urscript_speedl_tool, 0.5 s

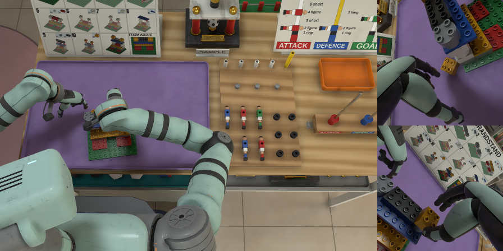R -213 1000 427, -1 100 1, -14 -1 99, 40, tips 13 13 104, 20 65 105, 5 65 105. L -374 1080 451, -27 95 -15, -83 -31 -47, 49, tips 13 3 105, 13 -82 105, 5 -36 62. Base. Camera 1949, 0 94 35, 100 0 0

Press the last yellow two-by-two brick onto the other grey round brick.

speedl(in_tool([0.001, 0.001, -0.009, 0.00, 0.00, 0.00]), a=5) # right
rq_move(129) # right
set_thumb([0.000, 0.000, 0.000]) # right
set_index([0.000, 0.000, 0.000]) # right
set_middle([0.000, 0.000, 0.000]) # right
speedl(in_tool([0.000, 0.000, 0.000, 0.00, 0.00, 0.00]), a=5) # left
rq_move(86) # left
set_thumb([0.000, 0.005, 0.000]) # left
set_index([0.007, -0.007, 0.001]) # left
set_middle([-0.001, -0.010, 0.037]) # left
set_base([0.000, 0.000, 0.000])
